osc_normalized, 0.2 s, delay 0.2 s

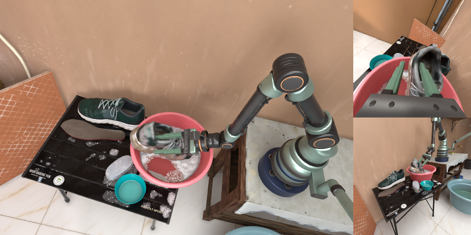R 468 33 661, 88 6 -47, 17 -97 19, 40. Camera 452 429 1401, -3 -58 -82, -97 -18 16

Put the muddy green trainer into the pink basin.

[-0.090, -0.008, 0.106, -0.009, 0.077, 0.001, 0.00]
